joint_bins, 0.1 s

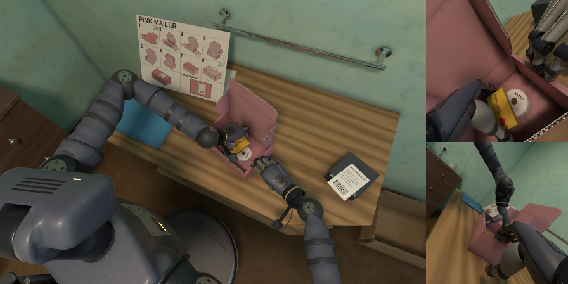R joints 32 60 -55 106 132 -35 -85, 460 -125 66, 20 55 -81, 15 80 58, 61, tips 15 9 125, 21 84 125, 4 84 125, -13 85 122, -27 87 109. L joints 85 24 -110 108 39 -66 90, 512 18 35, 0 0 -100, -98 20 0, 96, tips 15 13 123, 21 -106 124, 4 -106 125, -13 -106 121, -28 -103 103. Torso joints 627. Base. Camera 203 -248 945, 26 35 -90, 62 -78 -12

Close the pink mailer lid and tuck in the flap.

128 128 128 128 128 128 128 120 128 128 128 128 128 128 128 128 128 128 128 128 128 128 128 128 128 128 128 128 128 128 255 128 128 128 128 128 128 128 128 128 128 128 128 128 128 128 128 128 128 128
